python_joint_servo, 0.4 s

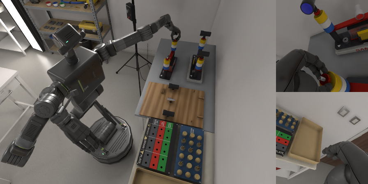R joints 98 64 -48 115 -95 109 -135, 380 -305 450, 0 0 -100, 100 0 0, 96, tips 15 -12 123, 21 106 124, 4 106 125, -13 107 122, -28 104 102. L joints 110 48 102 47 -87 -58 -60, 304 838 228, 0 -1 -100, -74 -68 1, 18, tips 20 -31 124, 24 -67 126, 6 -61 124, -10 -41 60, -22 -40 54. Torso joints 380. Base. Camera 742 -407 1126, -36 50 -79, 84 53 -5
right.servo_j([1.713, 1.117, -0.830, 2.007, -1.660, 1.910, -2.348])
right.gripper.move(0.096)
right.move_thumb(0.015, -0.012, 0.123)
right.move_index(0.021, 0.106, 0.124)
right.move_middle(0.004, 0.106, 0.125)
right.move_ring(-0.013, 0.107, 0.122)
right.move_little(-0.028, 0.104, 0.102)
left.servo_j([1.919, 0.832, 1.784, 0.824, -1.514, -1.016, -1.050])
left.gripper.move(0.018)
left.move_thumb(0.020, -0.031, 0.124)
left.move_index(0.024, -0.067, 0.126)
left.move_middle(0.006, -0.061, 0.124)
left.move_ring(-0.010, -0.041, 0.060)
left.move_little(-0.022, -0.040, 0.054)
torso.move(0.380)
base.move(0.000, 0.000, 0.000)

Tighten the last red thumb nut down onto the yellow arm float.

right.servo_j([1.711, 1.120, -0.830, 2.006, -1.660, 1.908, -2.351])
left.servo_j([1.929, 0.881, 1.798, 0.761, -1.506, -1.080, -1.160])
left.gripper.move(0.003)
left.move_thumb(0.011, -0.051, 0.117)
left.move_index(0.022, -0.053, 0.122)
left.move_middle(0.006, -0.054, 0.121)
left.move_ring(-0.010, -0.042, 0.059)
left.move_little(-0.021, -0.040, 0.054)
